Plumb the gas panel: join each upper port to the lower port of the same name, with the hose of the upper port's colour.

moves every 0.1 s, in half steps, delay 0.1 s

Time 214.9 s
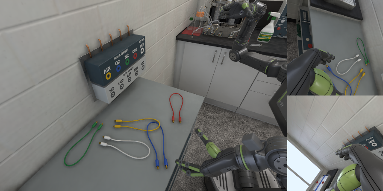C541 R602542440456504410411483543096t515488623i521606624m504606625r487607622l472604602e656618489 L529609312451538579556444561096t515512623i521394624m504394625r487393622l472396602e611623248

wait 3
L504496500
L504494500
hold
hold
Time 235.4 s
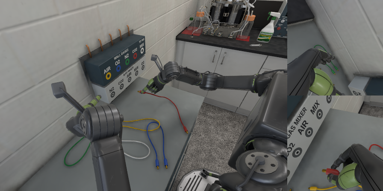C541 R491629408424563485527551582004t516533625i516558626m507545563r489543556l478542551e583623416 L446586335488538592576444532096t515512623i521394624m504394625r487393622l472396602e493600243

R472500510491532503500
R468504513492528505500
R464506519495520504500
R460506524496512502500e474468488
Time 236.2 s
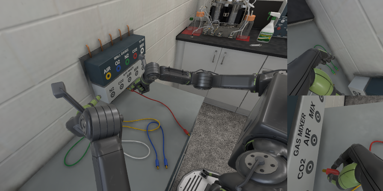C541 R475631416421561504547558566003t516533625i516558626m507545563r489543556l478542551e571613408 L446586335488538592576444532096t515512623i521394624m504394625r487393622l472396602e493600243

R497498505t503524491i503476489
Rt502516495i502484494
Rt502515495
hold
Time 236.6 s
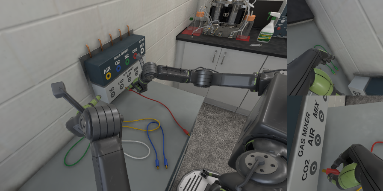C541 R473631417420560503547558566003t516533625i516558626m507545563r489543556l478542551e570610408 L446586335488538592576444532096t515512623i521394624m504394625r487393622l472396602e493600243

hold
hold
hold
R499498502
R494498506e494484498
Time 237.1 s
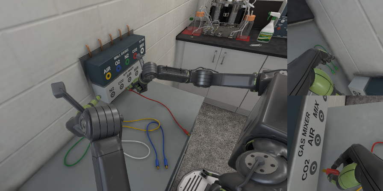C541 R473631417420560503547558566003t516533624i516558626m507545563r489543556l478542551e570611408 L446586335488538592576444532096t515512623i521394624m504394625r487393622l472396602e493600243

R488498511498500499500e491470499
R484498518e486464496
R486498515498498499500e490474493
R492498509e488482492
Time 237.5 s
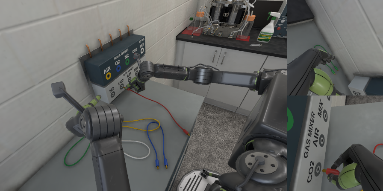C541 R469632420421561503548559565003t516533624i516558626m507545563r489543556l478542551e569606408 L446586335488538592576444532096t515512623i521394624m504394625r487393622l472396602e493600243

R498498503e493488496
R502498501
hold
hold
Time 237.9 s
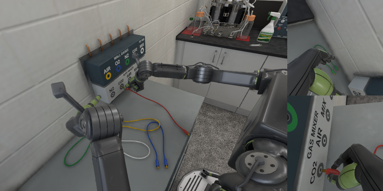C541 R468632421421561502547559566003t516533624i516558626m507545563r489543556l478542551e568603408 L446586335488538592576444532096t515512623i521394624m504394625r487393622l472396602e493600243

R502496501
R498496503501500498500
R496496507499498497500t502514496i503485495e491480492
R496496507e492476495
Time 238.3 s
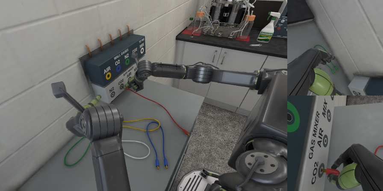C541 R467632422422562502548558566004t516533625i516558626m507545563r489543556l478542551e567601407 L446586335488538592576444532096t515512623i521394624m504394625r487393622l472396602e493600243

R496496507e493480493
R498496503e494490491
Ri502484494e496492495
Rt503517494i502481492
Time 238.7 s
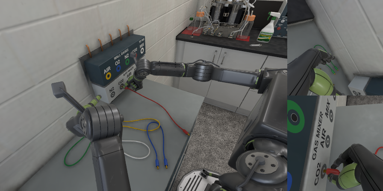C541 R466632422422562501548558566003t515534625i517559626m507545563r489543556l478542551e566599407 L446586335488538592577444532096t515512623i521394624m504394625r487393622l472396602e493600243

Rt503520493i503478491
Rt504522492i504476490
Rt504525490i505474488
Rt505527489i506472487
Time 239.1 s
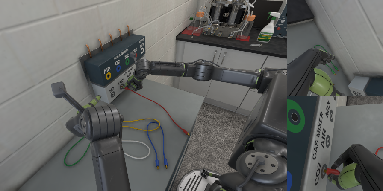C541 R466632422422562501548558566003t515534624i516558626m507545563r489543556l478542551e566598407 L446586335488538592576444532096t515512623i521394624m504394625r487393622l472396602e493600243

R500498500
hold
R497496501e493486493
R493496503e492482490
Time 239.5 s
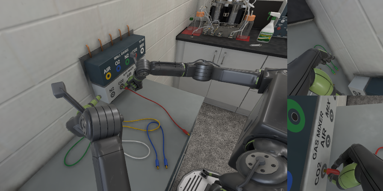C541 R466632422422562501548558566003t515534624i516558626m507545563r489543556l478542551e566598406 L446586335488538592577444532096t515512623i521394624m504394625r487393622l472396602e493600243

R493496503e490484489
R493498500e491490487
hold
R497496501
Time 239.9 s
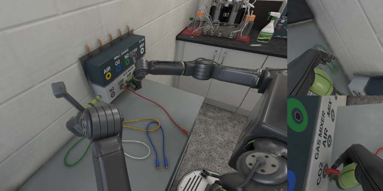C541 R465632423422563502548558566002t515534624i516558626m507545563r489543556l478542551e565595405 L446586335488538592577444532096t515512623i521394624m504394625r487393622l472396602e493600243

hold
hold
R500498500t502514496i502485495
R506498499500500500500t501500500i500499500
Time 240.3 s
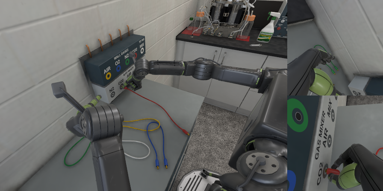C541 R465632423422563501548558566003t515534624i516559626m507545563r489543556l478542551e565595406 L446586335488538592577444532096t515512623i521394624m504394625r487393622l472396602e493600243

Rt500498500i500502500e499492502
Rt500496500i500504500
Rt500493500i499508499m500500502r500499502l500499501
R506496499502500501500t500493500i499507499m500497504r501497503l500500503
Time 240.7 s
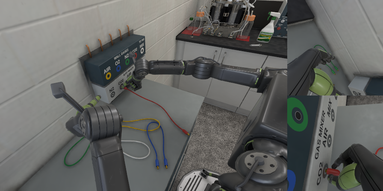C541 R465632423422563501548558566010t515530625i515563626m507545563r490543556l478542551e566594406 L446586335488538592576444532096t515512623i521394624m504394625r487393622l472396602e493600243

R507498500502500504500t500498500i499504499m500500505r500499505l501498504
R507502500505500508500i500500499m500498505r500499503l501498506
R508504498508498517500i500499500m500500507r500500502
R512506496513498525500r500501504l500499504
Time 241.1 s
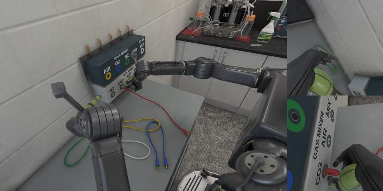C541 R466632422418557503544558568013t515527625i515567625m507543570r490541561l478539557e569597410 L446586335488538592576444532096t515512623i521394624m504394625r487393622l472396602e493600243

R514508493513498528500i500499500r500501504
R513510491515496529500m499501502r500500502e530570517
R512508493515498529500r500499501e529594500
R514506497513500528500r500499501e527592491
